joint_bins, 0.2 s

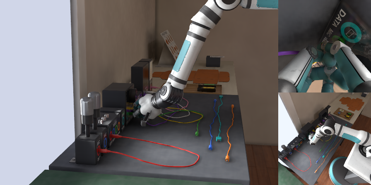R joints -14 77 81 69 -48 -13, 751 -12 35, 65 -56 -51, 24 -48 84, 13, tips 0 16 121, -2 -8 142, 1 7 146, 16 -12 100, 23 8 77. Torso joints 812. Base. Camera 406 1730 519, 18 -96 -21, -98 -19 0

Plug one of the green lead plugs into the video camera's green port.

128 128 128 128 128 128 34 128 128 128 129 127 129 127 127 128 128 128 128 128 128 128 128 128 128 128
